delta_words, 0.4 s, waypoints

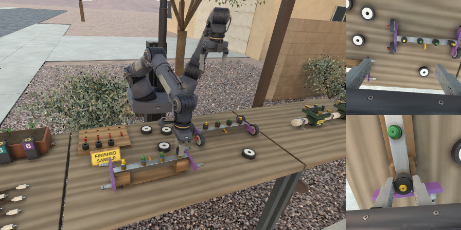R 62 532 675, 0 100 0, -30 0 95, 31. L 208 234 964, 0 100 0, 94 0 35, 110. Base. Camera 641, 3 47 88, 100 -6 0

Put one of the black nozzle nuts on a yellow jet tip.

R right 1 down 5 close 31 L tipaway 0 B500500500
